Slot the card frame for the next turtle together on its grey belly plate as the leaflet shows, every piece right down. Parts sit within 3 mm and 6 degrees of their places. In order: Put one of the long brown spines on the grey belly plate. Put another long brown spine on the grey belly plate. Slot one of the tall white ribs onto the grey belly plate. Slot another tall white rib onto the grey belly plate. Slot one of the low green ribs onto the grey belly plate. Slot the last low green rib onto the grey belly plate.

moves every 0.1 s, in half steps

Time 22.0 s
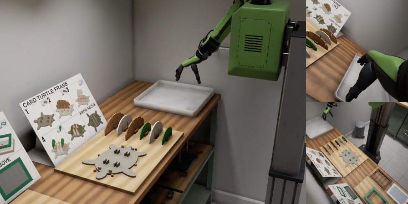C523 R541662700500600500408500539096t515488623i521606624m504606625r487607622e607555685

hold
B500500502
B500500507
B500500514
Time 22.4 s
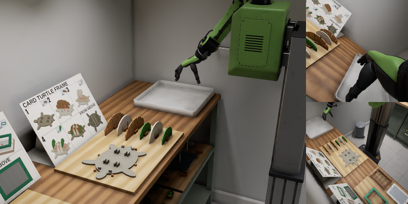C523 R539662700500600500408500538096t515488623i521606624m504606625r487607622e606555685

B500500521
R497500499 B500500528
B500500535
R497498499 B500500542
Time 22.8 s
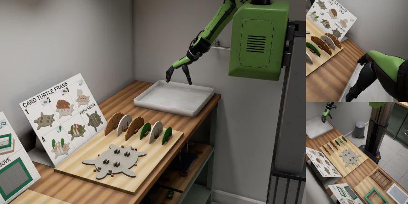C523 R527662694500600500405500530096t515488623i521606624m504606625r487607622e596555685

B500500548
B500500554
R499500498 B500500558
B500500563
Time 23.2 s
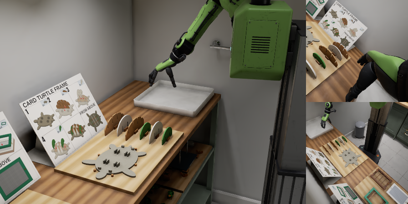C523 R505662681500600500401500514096t515488623i521606624m504606625r487607622e576555684

R500500498 B500500568
B500500573
B500500577
B500500580
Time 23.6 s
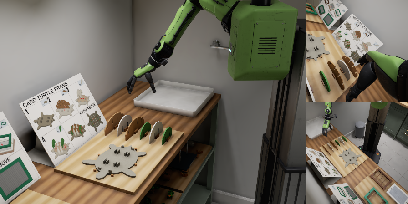C523 R480662658500600500400500493096t515488623i521606624m504606625r487607622e549555676

R500498498 B500500582
R500498498 B500500585
B500500586
B500500587
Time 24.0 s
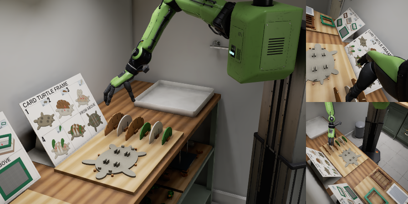C523 R458662626500600500405500468096t515488623i521606624m504606625r487607622e521555661

B500500587
B500500588
B500500588
B500500586
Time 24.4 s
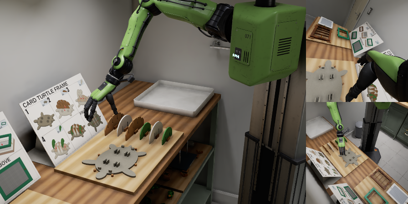C523 R444662589500600500416500445096t515488623i521606624m504606625r487607622e496555638

B500500583
B500500581
B500500578
B500500575
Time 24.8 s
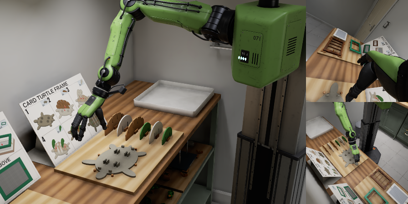C523 R440662552500600500431500427096t515488623i521606624m504606625r487607622e479555612

B500500570
B500500565
B500500560
R501500502 B500500556
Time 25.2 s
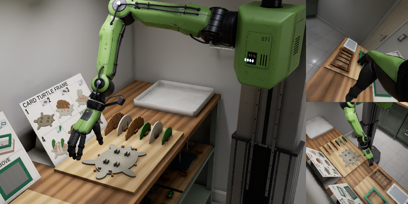C523 R444662523500600500446500416096t515488623i521606624m504606625r487607622e470555588

B500500550
B500500543
B500500537
B500500530
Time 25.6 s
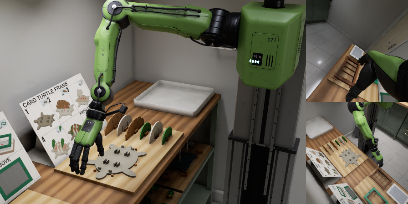C523 R449662505500600500457500410096t515488623i521606624m504606625r487607622e467555572

B500500524
R499500503 B500500516
B500500510
B502500503
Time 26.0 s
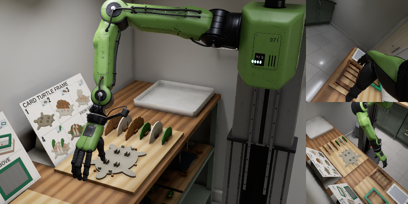C523 R451662499500600500461500408096t515488623i521606624m504606625r487607622e466555565

B509500500
B521500499
B534500500
B545500500
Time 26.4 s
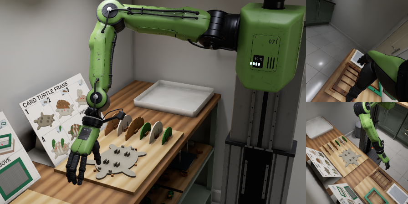C523 R447662490500600499461499408096t515488623i521606624m504606625r487607622e463555558

B554500500
B561500500
B565500499
B567500499
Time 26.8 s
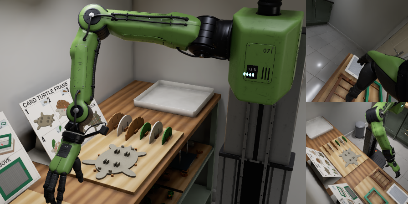C523 R437662466500600500461500408096t515488623i521606624m504606625r487607622e454555535

B566500500
B561500500
B554500500
B546500500
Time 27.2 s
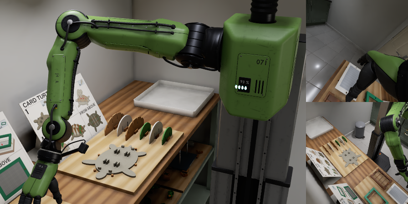C523 R427662442500600500461500408096t515488623i521606624m504606625r487607622e444555511

B536500500
B523500500
B510500500
B502500496
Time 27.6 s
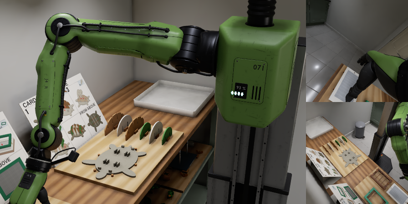C523 R424662434500600500461500408096t515488623i521606624m504606625r487607622e439555501

B499500489
B500500479
R498502501 B500500471
B500500462
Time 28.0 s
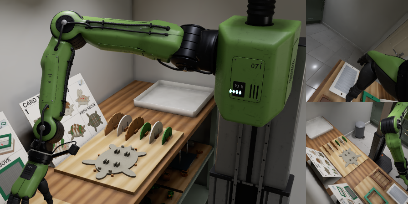C523 R420662445500600500455500411096t515488623i521606624m504606625r487607622e440555508

B500500454
B500500446
B500500440
R501500502 B500500434
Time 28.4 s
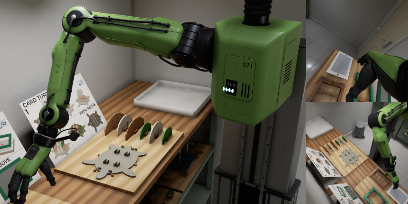C523 R415662470500600500441500419096t515488623i521606624m504606625r487607622e444555528

B500500429
R500500500 B500500424
B500500420
B500500418
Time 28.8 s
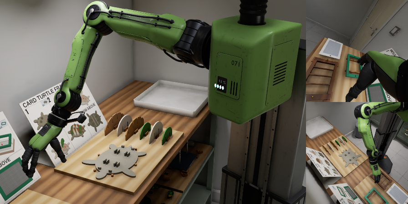C523 R414662505500600500425500434096t515488623i521606624m504606625r487607622e455556554

B500500416
B500500415
R500500500 B500500414
B500500416
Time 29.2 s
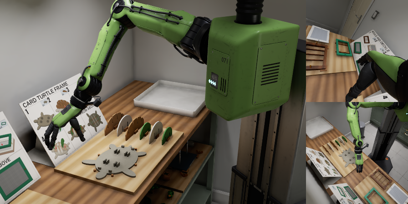C523 R422662543500600500411500455096t515488623i521606624m504606625r487607622e474556580

B500500418
B500500421
B500500425
B500500430
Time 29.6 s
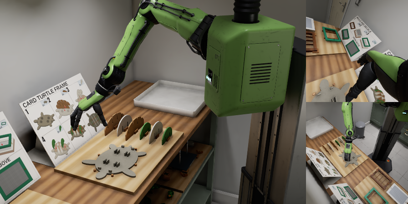C523 R438662575500600500403500476096t515488623i521606624m504606625r487607622e498556600

B500500436
R498498498 B500500441
B500500448
B500500456
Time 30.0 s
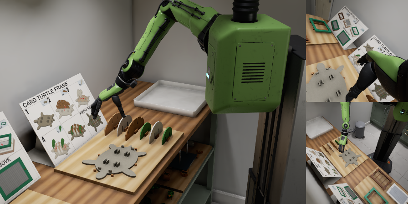C523 R454662596500600500400500493096t515488623i521606624m504606625r487607622e518556611

R500500496 B500500464
B500500473
B500500482
R498500498 B500500491
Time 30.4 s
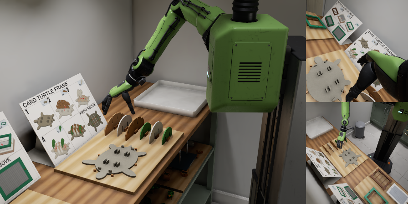C523 R462662603500600500400500500096t515488623i521606624m504606625r487607622e528556615

R498498498
hold
hold
hold
hold
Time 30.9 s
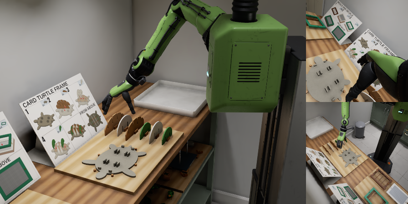C523 R461662603500600500400500500096t515488623i521606624m504606625r487607622e529555615

E490498
E466494
E432488
E399483
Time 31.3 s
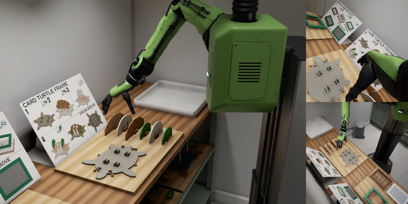C523 R461662603500600500400500500096t515488623i521606624m504606625r487607622e528555615

E378480
E373479
E385481
E414485
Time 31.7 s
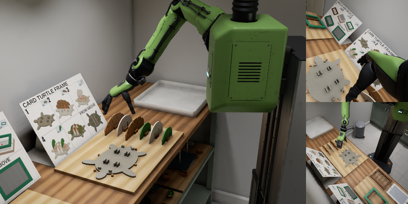C523 R461662603500600500400500500096t515488623i521606624m504606625r487607622e528555615

hold
hold
hold
hold
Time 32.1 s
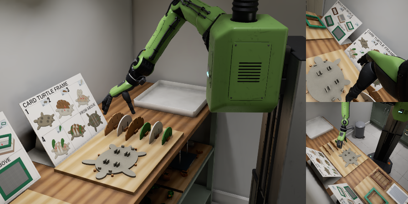C523 R461662603500600500400500500096t515488623i521606624m504606625r487607622e528555615

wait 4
Ri501500500r500495501
Rm501500500r500472499
Ri502500500m502500500r501440477
Rr502440452
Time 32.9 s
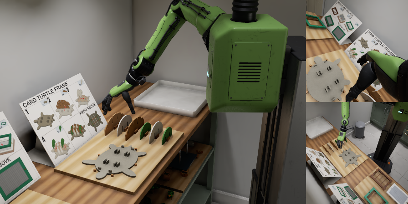C523 R461662603500600500400500500096t515488623i522605624m505606625r485576620e528555615

Rr504465451
Rr502491466
hold
Rr500500494
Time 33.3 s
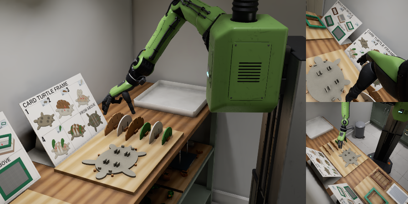C523 R461662603500600500400500500096t515488623i523606624m506606625r490540568e528555615

R495496506499502502500t500506501i501490501m500493500
R482488527493506502500t500512501i501485501m500488500
R467476551489512504500i500486501m500488500
R456460573483518504500t500513500i500489500m500488500
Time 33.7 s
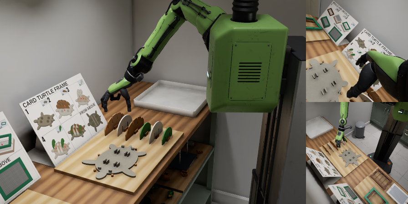C523 R458659609498600496400499505081t515498624i524592625m506596625r490540566e528555615

R453448589480520504500t500513500i500488500m500488500
R455438593482522503500t500514500i500489500m500488500
R462432591482524503500t500513500i500489500m500488500
R469428586483524501500t500511500i500488500m500488500
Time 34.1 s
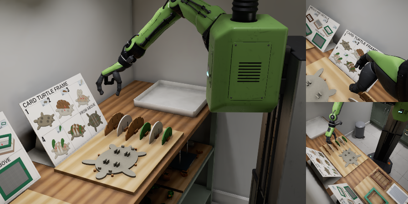C523 R449647627494598482402498521052t515513624i524579626m506582625r490540566e526552614

R474426583485524503500t500510500i500487500m501488500
R479428574487522502500t500509500i500494500m501488500
R484436562490520502500t500509500i500495500m500495500
R490450546494516500500t500503500m500495500
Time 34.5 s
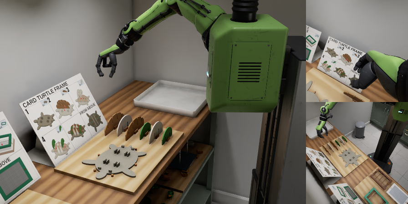C523 R444632643489596474407499536028t515524624i524568626m507568625r490540566e524550613

R493466530496510499500t500503500
R498484514i500498499m500498499
R500496503500502500500t500506499i499496499m500496499r500500498
Rt500501500i500499500m500499500r501500500
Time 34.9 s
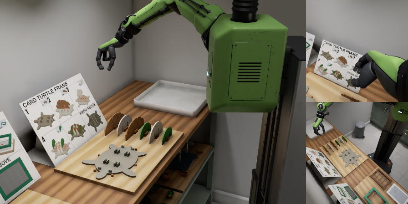C523 R443627647488595472409501541022t515528624i524564625m506565625r490540566e523549612

Rt500504499i500498500m500498500r500500499
R500502500t500499500i500502500m500502500r500500501
R500506500m500501500e500506500
R498516499e500516500
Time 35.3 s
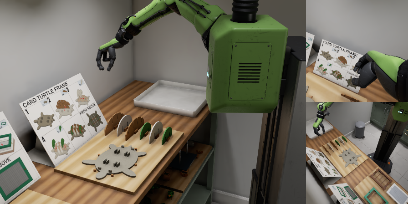C523 R443629647488595473409500541021t515529624i523565625m506565625r490540566e523550612

R498526499e500526500
R500534500e500536500
R500542500e502540501
R500550500e502546501
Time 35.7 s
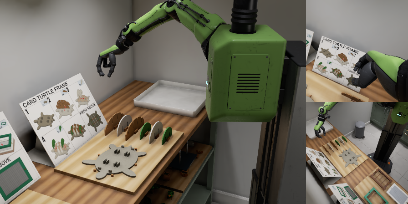C523 R443637646488595473409500541021t515529624i523565625m506565625r490540566e523557612

R500556500e500548500
R499554502e500546500
R499548502e500546500
R497546500e500546500
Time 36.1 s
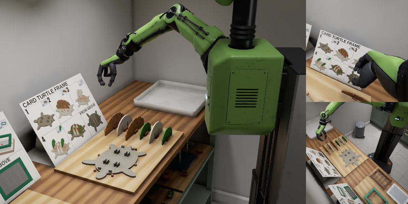C523 R443648646488596473409500541021t515529624i523565625m506565625r490540566e523567612

R497546500e500544500
R497546500e500546500
R499548502e502546501
R499548502e502546501
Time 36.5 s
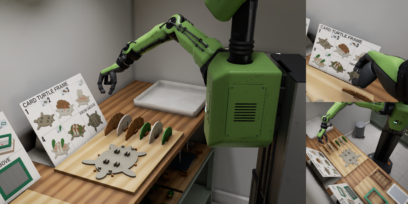C523 R443658646488596473409500541021t515529624i523565625m506565625r490540566e523577612

R499548502e502546501
R497548500e500546500
R497548500e500546500
R497546500e500546500
